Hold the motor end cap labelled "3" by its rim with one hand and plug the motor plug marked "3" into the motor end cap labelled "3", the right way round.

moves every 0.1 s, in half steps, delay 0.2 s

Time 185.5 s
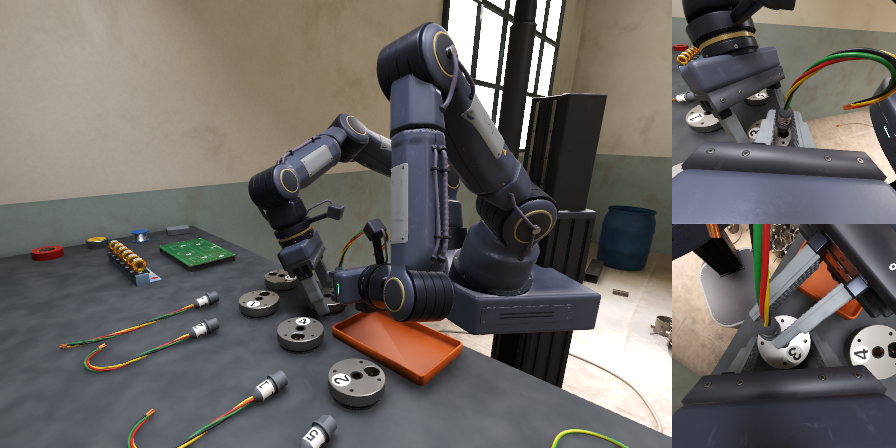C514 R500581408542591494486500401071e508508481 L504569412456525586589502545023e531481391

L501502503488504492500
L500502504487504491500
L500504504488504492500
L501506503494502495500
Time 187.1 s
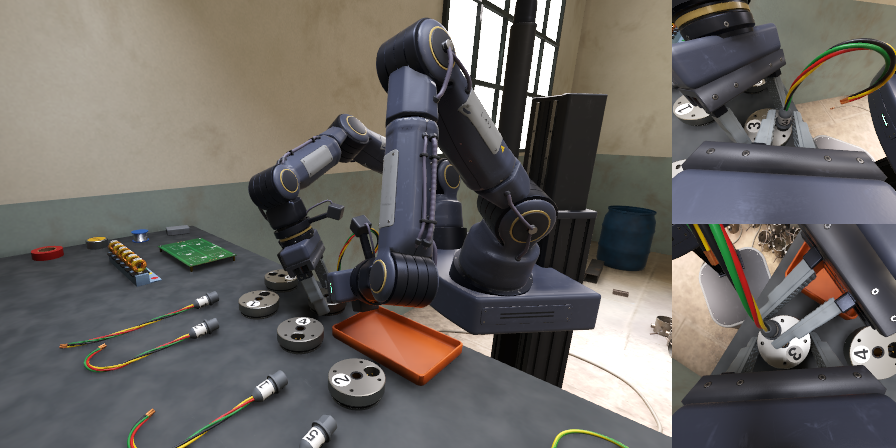C514 R500581408542591494486500401071e508508481 L504573412464540584591498540023e531479396

L501508503498500499500e487510505
L501512503
L500516504496500498500
L500520504
L500522504494498499500
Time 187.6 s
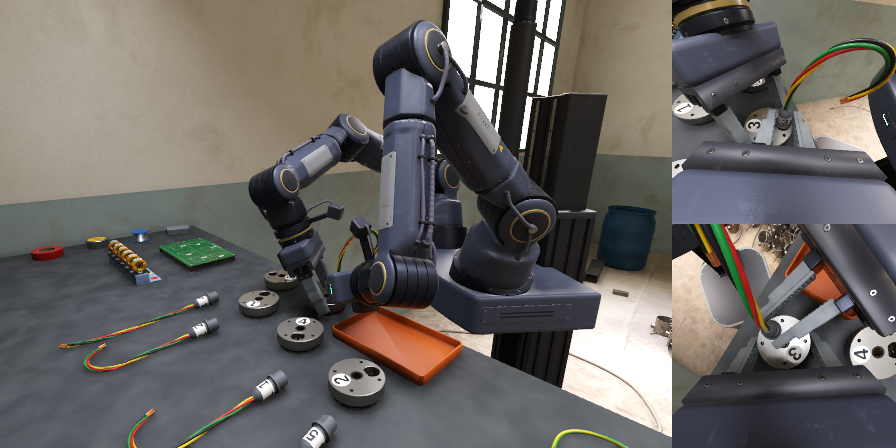C514 R500581408542591494486500401071e508508480 L504574412464540584592498540023e530480397

hold
L500514504495500497500
L501506503496500498500
L502500501500500500500
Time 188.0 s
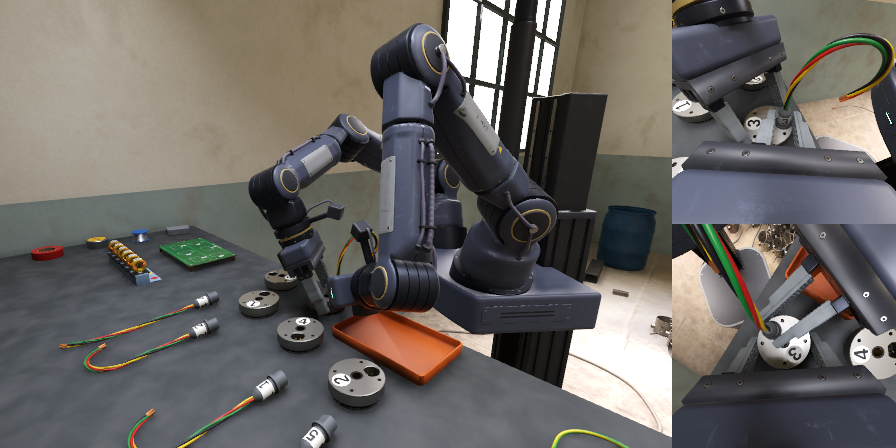C514 R500581408542591494486500401071e508508480 L504575412463540584591498541023e529481396

L500494500
L500492500500500500500
hold
L502492501
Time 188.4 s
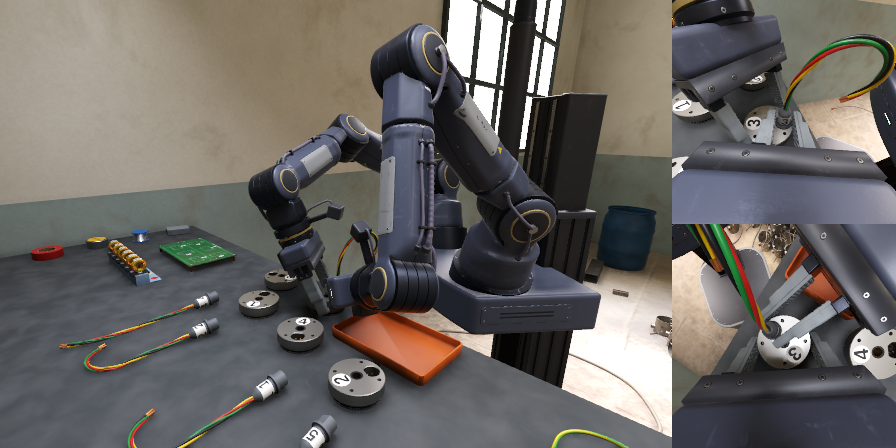C514 R500581408542591494486500401071e508508481 L503575412464540584591498541023e529480396

L502496501
L501500503
L501502503
hold
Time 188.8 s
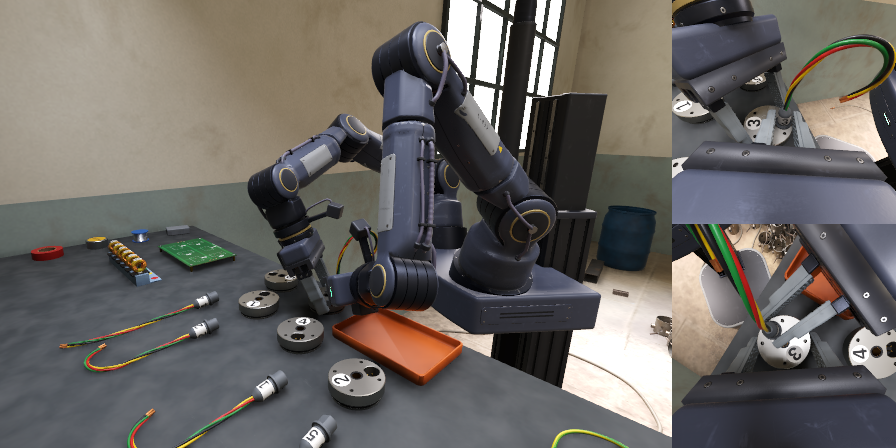C514 R500581408542591494486500401071e508508480 L503575412464540584591498541023e530480396

L502498501
hold
R504498502500500500515 L502498501500500500510
L502498501500500500505
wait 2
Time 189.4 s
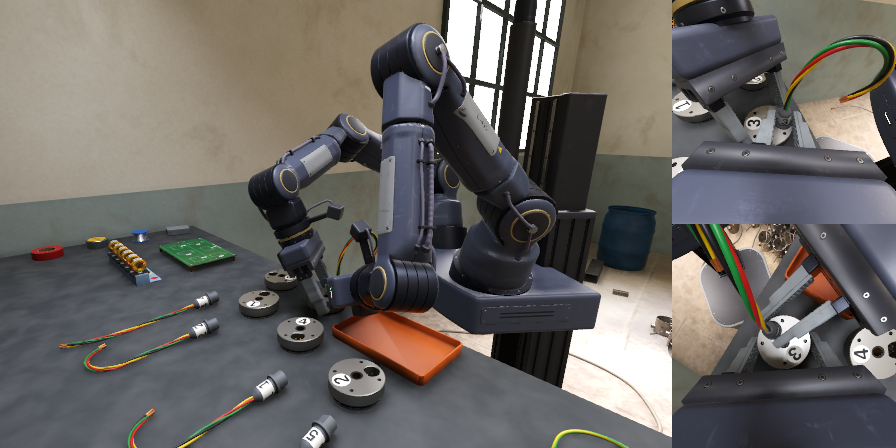C514 R500581408542591494486500401071e508508480 L503575412464540584591498541023e529480396

hold
hold
R499498502
R498494504 L504496497
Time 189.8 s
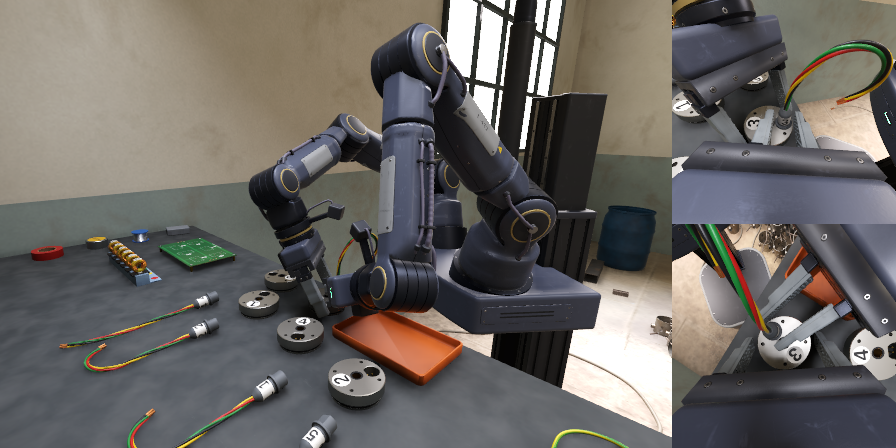C514 R500581408542591494486500401086e508507480 L503575412464540584591498541028e529480396

R496484505 L507492490
R489468504 L511484477
R483454503 L518476464
R480438504 L522466455
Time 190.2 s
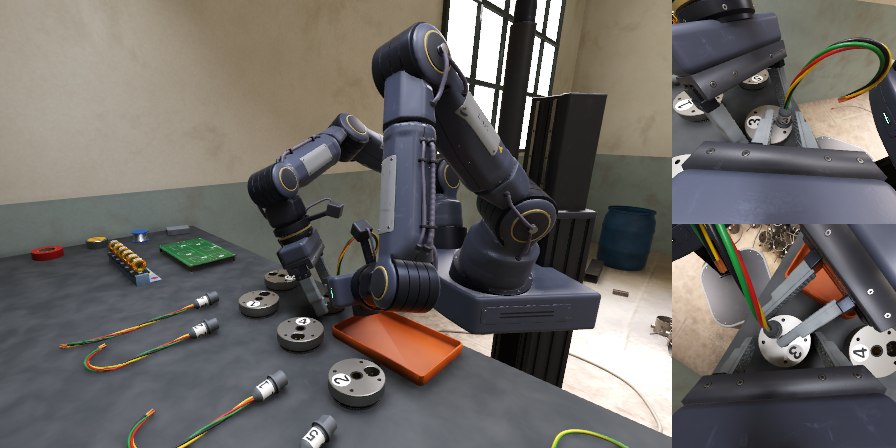C514 R499580409542591494486500401086e508507481 L504574411464540584591498541028e530480395

R477424506 L524456451e526484488
R477416506 L523448453e529480494
R479420506 L519446460
R487438505 L514454471
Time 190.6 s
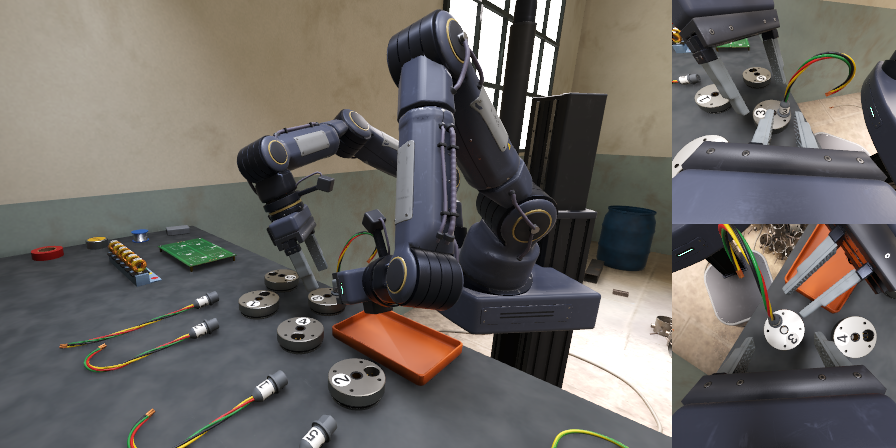C514 R494567409542591494486500401086e509505480 L508567401463540584591498541028e535477392

R494460504 L510468485
R498482504 L504484495
hold
hold
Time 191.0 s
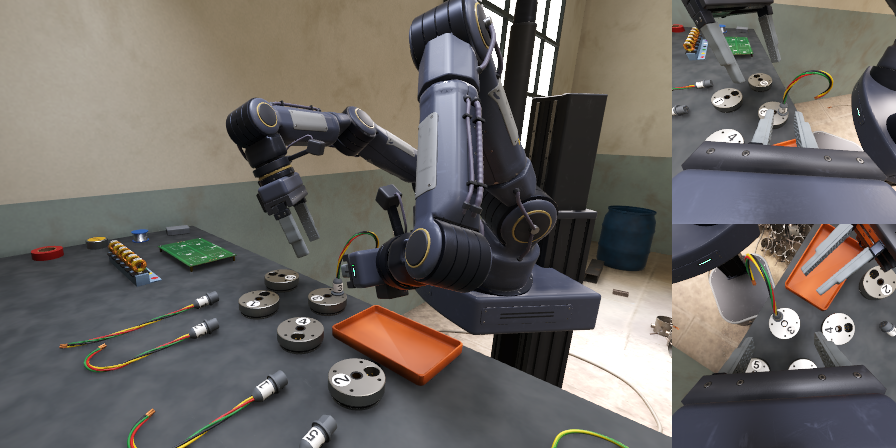C514 R491554410542591494486500401086e512504477 L511558394464540584591498541028e542472392

hold
hold
hold
hold
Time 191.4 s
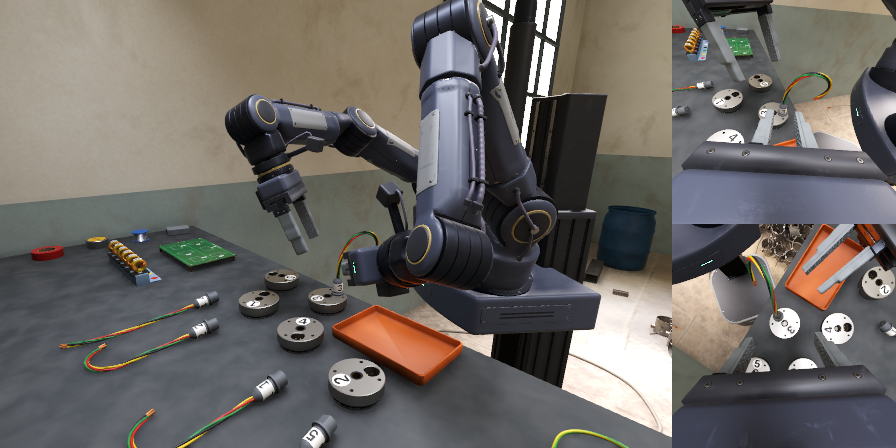C514 R491553410542591494486500401086e512504477 L511558394464540584591498541028e542472392

hold
hold
hold
hold
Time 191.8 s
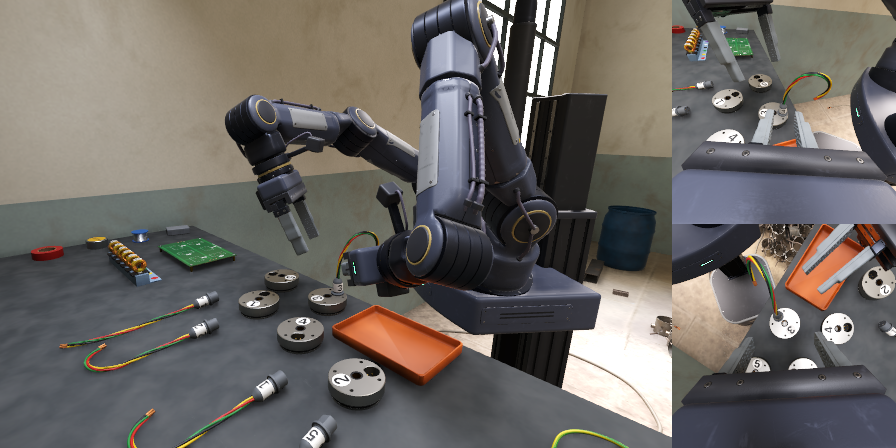C514 R491553410542591494486500401086e512504477 L511558394464540584591498541028e542472392

done
